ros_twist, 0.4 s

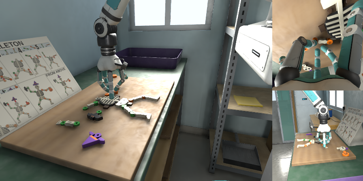R 614 -74 46, -1 0 -100, 99 16 -1, 19, tips 0 -16 144, 109 -35 133, 11 14 146, -11 14 146, -113 -36 129. Base. Camera 270 527 325, 33 -86 -39, -94 -35 -4

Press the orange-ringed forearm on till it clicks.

twist: {linear: {x: 0.001, y: 0.000, z: 0.009}, angular: {x: 0.00, y: 0.00, z: 0.00}}
gripper: {position: 0.022}
thumb: {thumb_x: 0.000, thumb_y: -0.004, thumb_z: 0.004}
index: {index_x: 0.000, index_y: 0.000, index_z: 0.000}
middle: {middle_x: 0.000, middle_y: 0.000, middle_z: 0.000}
ring: {ring_x: 0.000, ring_y: 0.000, ring_z: 0.000}
little: {little_x: 0.000, little_y: 0.000, little_z: 0.000}
cmd_vel: {linear: {x: 0.000, y: 0.000}, angular: {z: 0.000}}
